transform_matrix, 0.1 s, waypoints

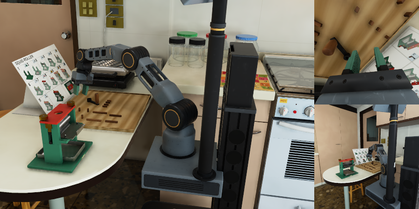R 598 -249 847, 14 17 -97, 63 74 22, 39. Base. Camera -53 1248 1436, 15 -91 -38, -98 -18 2
matrix: -0.763 0.631 0.143 0.598 0.647 0.743 0.172 -0.249 0.002 0.224 -0.975 0.847; gripper: 0.039
base: 0.000 0.000 0.000

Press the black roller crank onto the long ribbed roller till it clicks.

matrix: -0.520 0.853 0.038 0.586 0.850 0.513 0.118 -0.288 0.081 0.094 -0.992 0.839
